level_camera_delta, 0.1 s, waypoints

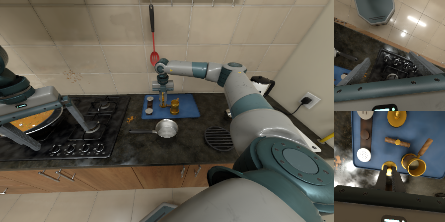R -24 496 604, 0 100 0, 100 0 6, 15. L -357 324 220, 0 100 0, -84 0 -55, 128. Head -33 43. Camera 604, 0 69 73, 100 0 0

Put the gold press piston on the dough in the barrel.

R537456510500500500485 L500500500 E504500
